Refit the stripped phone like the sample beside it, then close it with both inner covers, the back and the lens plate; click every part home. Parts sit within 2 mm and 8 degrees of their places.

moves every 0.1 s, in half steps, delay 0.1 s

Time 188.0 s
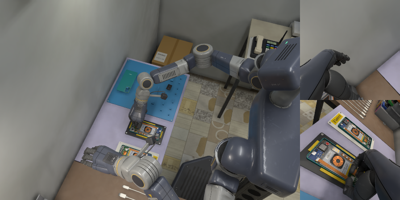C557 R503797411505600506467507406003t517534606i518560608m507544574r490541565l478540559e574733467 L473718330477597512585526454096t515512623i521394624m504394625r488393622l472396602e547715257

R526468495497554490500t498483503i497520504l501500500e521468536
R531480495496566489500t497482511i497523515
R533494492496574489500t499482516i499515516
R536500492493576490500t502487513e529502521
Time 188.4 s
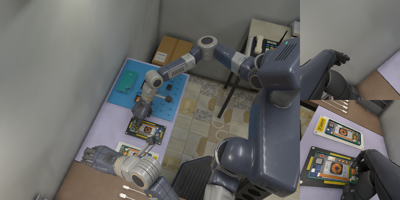C557 R508791410512599501434509425030t516517611i515581615m507544574r490540566l479539559e579727475 L473718330477597512585526454096t515512623i521394624m504394625r488393622l472396602e547715257

R536500492490578490500t502492507i501503504e532524514
R536500492490580490500t500498502i500502501
R536498492489580492500t498499501
R535498493486576495500t499500500
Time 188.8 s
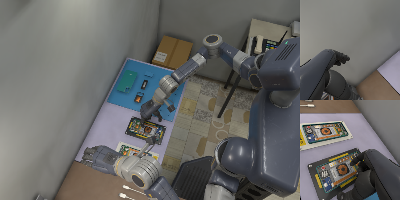C557 R516791407517598486404512474048t517504624i515590626m507544574r490540566l479539559e586730479 L473718330477597512585526454096t515512623i521394624m504394625r488393622l472396602e547715257

R532500494488568496500t499499500
R525500496491552498500e510530490
R518500496496536499500
R511500498498520499500
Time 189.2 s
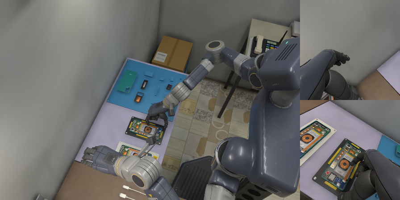C557 R522791405508595471404515522049t515503625i515590625m507544574r490540566l479539559e591738478 L473718330477597512585526454096t515512623i521394624m504394625r488393622l472396602e547715257

hold
hold
R502498501500500500500
hold
R503502500
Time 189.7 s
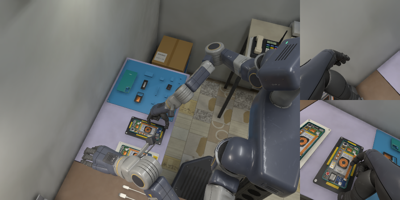C557 R523791405506595470406515530049t515503625i515590625m507544574r490540566l479539559e591740477 L473718330477597512585526454096t515512623i521394624m504394625r488393622l472396602e547715257

R503512500
R502518501
R502516501
R502512501
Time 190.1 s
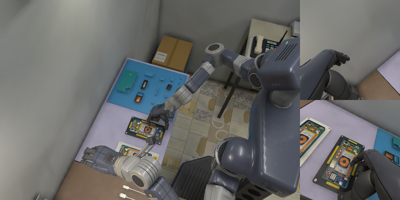C557 R523794404506595470406516530049t515503625i515590625m507544574r490540566l479539559e592741476 L473718330477597512585526454096t515512623i521394624m504394625r488393622l472396602e547715257

R504512501
R507514500
R507518500
R506520502
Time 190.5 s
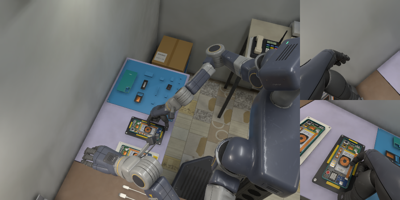C557 R523795404504595470406514530049t515503625i515590625m507544574r490540566l479539559e593742476 L473718330477597512585526454096t515512623i521394624m504394625r488393622l472396602e547715257

hold
hold
R504504501
R503492500i499501500
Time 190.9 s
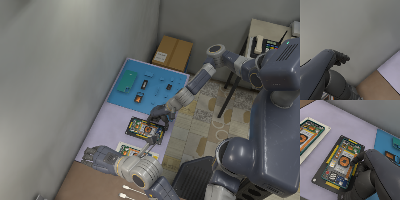C557 R523795405503595470406512530048t515503625i516590625m507544574r490540566l479539559e593743476 L473718330477597512585526454096t515512623i521394624m504394625r488393622l472396602e547715257

R500490500
hold
R504496501498500499500
hold
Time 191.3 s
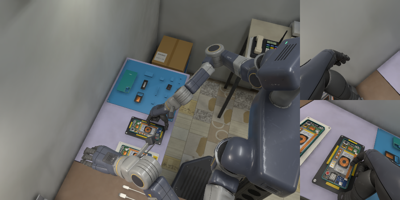C557 R523794405506595470406515530049t515503625i515590625m507544574r490540566l479539559e592742476 L473718330477597512585526454096t515512623i521394624m504394625r488393622l472396602e547715257

R501498498
R498496489e486494495
R497492478e477494491
R496496472
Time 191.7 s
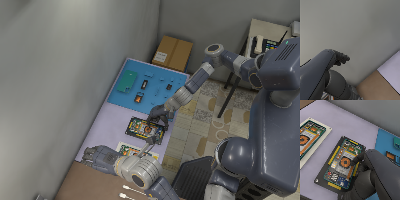C557 R522793403506595469406516530049t515503625i515590625m507544574r490540566l479539559e591741476 L473718330477597512585526454096t515512623i521394624m504394625r488393622l472396602e547715257

R496502475
R501506486
R502510497
R504514501
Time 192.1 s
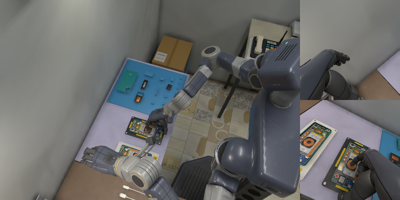C557 R521794398506595469406516530049t515503625i515590625m507544574r490540566l479539559e587742473 L473718330477597512585526454096t515512623i521394624m504394625r488393622l472396602e547715257

R504514501
R506516502
R506520502
hold
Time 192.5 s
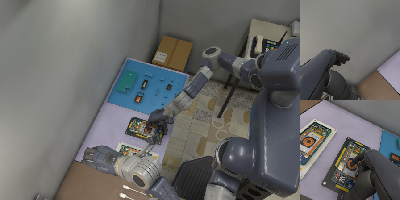C557 R521795398504595469406513530048t515503625i515589625m507544574r490540566l479539559e588743472 L473718330477597512585526454096t515512623i521394624m504394625r488393622l472396602e547715257

hold
R504504501
R500490500i499503501e487486500
R488484503
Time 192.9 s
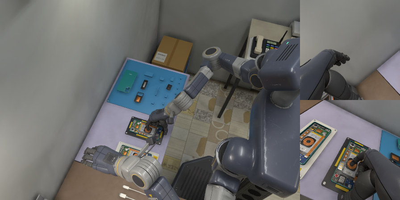C557 R521795398504595470406514530048t515503625i515590625m507544574r490540566l479539559e588744472 L473718330477597512585526454096t515512623i521394624m504394625r488393622l472396602e547715257

R473484510
R462490514i500499500
R452496517
R455502517e480488493
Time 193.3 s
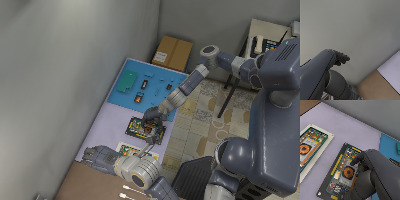C557 R514792401506595469406516530049t515503625i515591626m507544574r490540566l479539559e585741472 L473718330477597512585526454096t515512623i521394624m504394625r488393622l472396602e547715257

R466506512e485490494
R484510505
R499512502
R504512501
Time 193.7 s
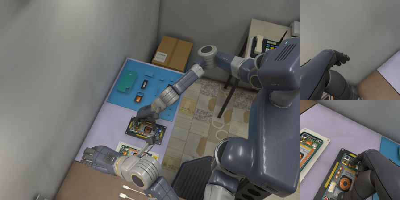C557 R507794403506595469406516530049t515503625i515591626m507544574r490540566l479539559e582739470 L473718330477597512585526454096t515512623i521394624m504394625r488393622l472396602e547715257

R506516502
R507520500i500500499
R507522500i500500499
hold
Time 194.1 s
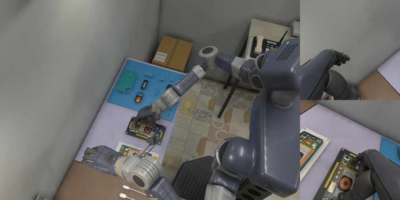C557 R507795403504595469406513530049t515503625i515590625m507544574r490540566l479539559e583740470 L473718330477597512585526454096t515512623i521394624m504394625r488393622l472396602e547715257

hold
hold
R507502500
R506488502
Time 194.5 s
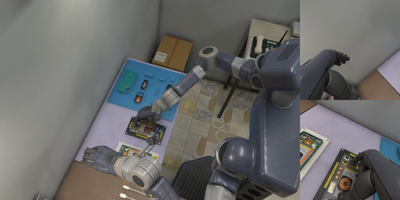C557 R507795403503595470406513530049t515503625i516590625m507544574r490540566l479539559e583741470 L473718330477597512585526454096t515512623i521394624m504394625r488393622l472396602e547715257

R506484509i499499501
R508484516e505486514
R512492521
R509502522
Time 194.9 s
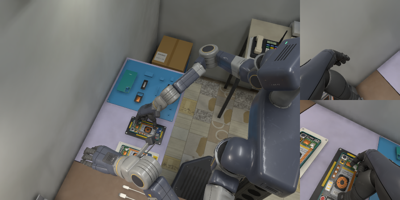C557 R508793405506595469406515530049t515503625i515590626m507544574r490540566l479539559e583739472 L473718330477597512585526454096t515512623i521394624m504394625r488393622l472396602e547715257

R506508512
R504512505
R503514502
R504514501
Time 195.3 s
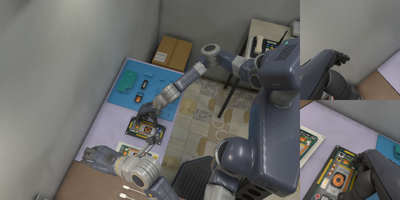C557 R509795407506595469406515530048t515503625i515590626m507544574r490540566l479539559e586740473 L473718330477597512585526454096t515512623i521394624m504394625r488393622l472396602e547715257

R507518500
R508520499
Ri500501500
R506520499
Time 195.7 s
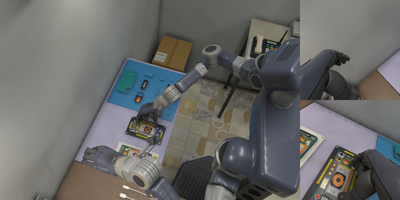C557 R509795407503595470406513530049t515503625i515590626m507544574r490540566l479539559e587741473 L473718330477597512585526454096t515512623i521394624m504394625r488393622l472396602e547715257

hold
hold
R506504499
R503490502t500501499i499499496
R499478522498500496500t501507493i500489482e504478515
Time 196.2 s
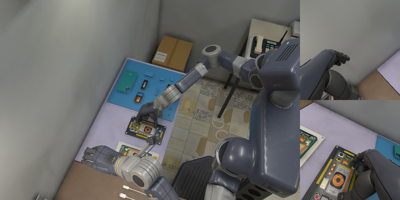C557 R509795408504595470406513530049t515503625i516590626m507544574r490540566l479539559e587741473 L473718330477597512585526454096t515512623i521394624m504394625r488393622l472396602e547715257

R500474547500500500500t501512485i501489483
R503482577502500504500t501510484i502491488
R502492601502500507500t500509489i501490497e557490537
R499498619501500508500t501510495i501490499e564486538
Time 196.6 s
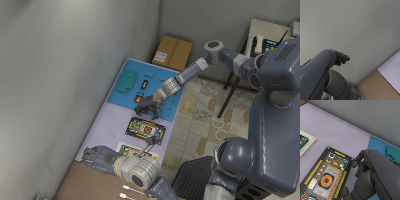C557 R509791417504595470406513530031t516515611i516578608m507544574r490540566l479539559e591737478 L473718330477597512585526454096t515512623i521394624m504394625r488393622l472396602e547715257

R497500628501500508500t501510498i501495500e565486533
R496500629503500510500t500503499i500497500e560486527
R497500628503500510500e550488520
R499500619504500508500t500499500e539490514
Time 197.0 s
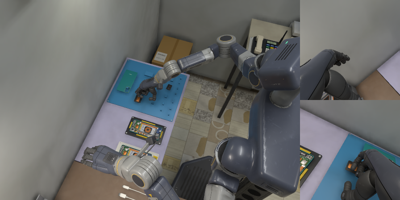C557 R507791445497596472405506531016t517525606i517569608m507544574r490540566l479539559e605734486 L473718330477597512585526454096t515512623i521394624m504394625r488393622l472396602e547715257

R500500604502500507500t501503500e528494509
R499504579501500506500t500501500i500498499e516498505
R499506552502500504500t500502500i500500499
R501504526i500501500
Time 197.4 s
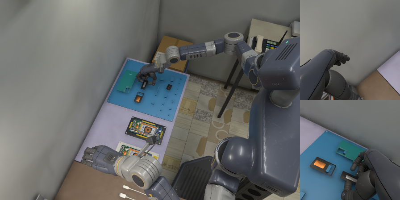C557 R506792468492596473405501531015t517525606i517567608m507544574r490540566l479539559e613733488 L473718330477597512585526454096t515512623i521394624m504394625r488393622l472396602e547715257

Ri500501501
hold
hold
hold
hold
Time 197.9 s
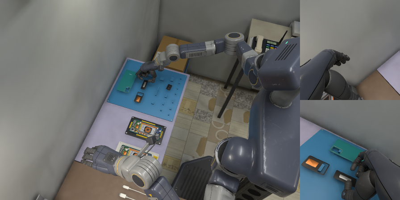C557 R506792471492596474405500531014t517526606i517568608m507544574r490540566l479539559e613733488 L473718330477597512585526454096t515512623i521394624m504394625r488393622l472396602e547715257

R501500498
R501500496
hold
hold
hold
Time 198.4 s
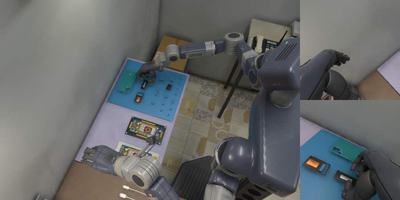C557 R506792471492596474405500531014t517526606i517568608m507544574r490540566l479539559e613733488 L473718330477597512585526454096t515512623i521394624m504394625r488393622l472396602e547715257

R497518500
R496534499
R497536498
R500528500
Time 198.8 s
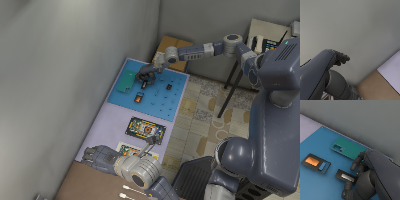C557 R505797471492596474405500531014t517526606i517568608m507544574r490540566l479539559e612735487 L473718330477597512585526454096t515512623i521394624m504394625r488393622l472396602e547715257

R503518500
R503510500
hold
hold
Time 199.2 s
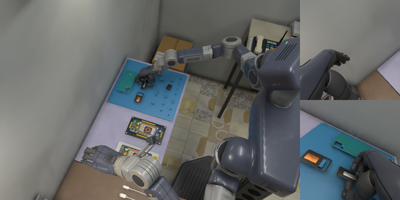C557 R505801471492596474405500531014t517526606i517568608m507544574r490540566l479539559e612738486 L473718330477597512585526454096t515512623i521394624m504394625r488393622l472396602e547715257

Rt501504500i501495500
Rt501505500
Ri500494500
Rt500499500i500499500
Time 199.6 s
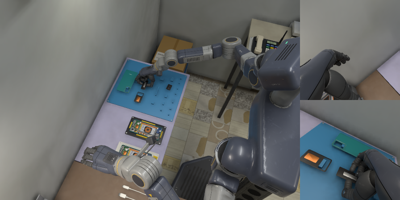C557 R505801471492596474405500531009t518529607i518564608m507544574r490540566l479539559e611738486 L473718330477597512585526454096t515512623i521394624m504394625r488393622l472396602e547715257

Rt500499499i500498499m500500499r500500499l500500499
R503494500m500500498r500500498l500500498
R503486500t500501499i500498499
R500478500m500500498r500500498l500500498e498486506
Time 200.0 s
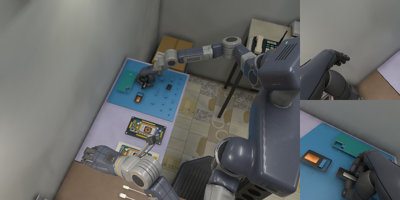C557 R505800471492596474405500531010t518528606i518562608m507544572r490540564l479539558e612738486 L473718330477597512585526454096t515512623i521394624m504394625r488393622l472396602e547715257

R500476500e498484506
R503482500i500498499e498490503
R503488500e500494503
hold
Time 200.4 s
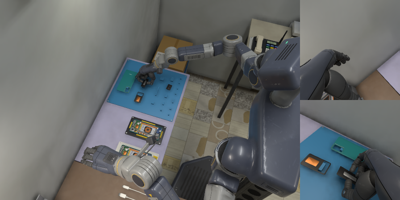C557 R505796471492596474405500531009t518529606i518562608m507544571r490540563l478539557e612735487 L473718330477597512585526454096t515512623i521394624m504394625r488393622l472396602e547715257

hold
hold
R507490478502500501500
R513484452503500500500
R522490424504498498500
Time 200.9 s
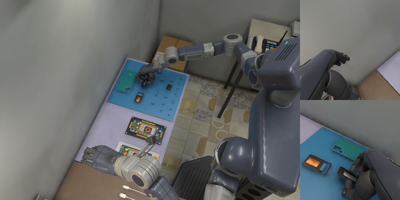C557 R505795469492596474405500531009t518529606i518562608m507544571r490540563l478539557e612735487 L473718330477597512585526454096t515512623i521394624m504394625r488393622l472396602e547715257

R527496400506498499500
R530498383506498499500e485522486
R531500374507498498500e472526481
R530500373507498498500e460532473
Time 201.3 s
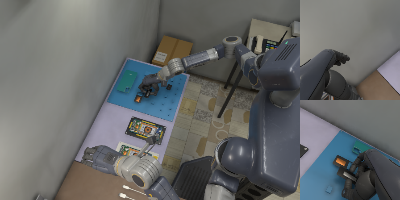C557 R511794448493597478404500529009t518529606i518562608m507544571r490540563l478539557e611738486 L473718330477597512585526454096t515512623i521394624m504394625r488393622l472396602e547715257

R530500373507498498500e451534466
R531500374507498498500e443532460
R532500377507498498500e435528454
R529500390e437524451
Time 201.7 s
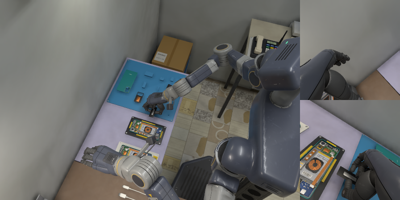C557 R517794420495598483404500528009t518529606i518562608m507544571r490540563l478539557e601745478 L473718330477597512585526454096t515512623i521394624m504394625r488393622l472396602e547715257

R525502409504498498500e444520451
R518512436e461516461
R511524461
R508524483500500500500
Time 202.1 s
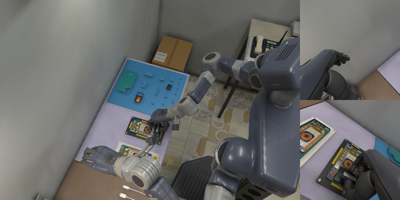C557 R522795399496599486404500527009t518529606i518562608m507544571r490540563l478539557e589750468 L473718330477597512585526454096t515512623i521394624m504394625r488393622l472396602e547715257

R505516496
R502508501
hold
hold
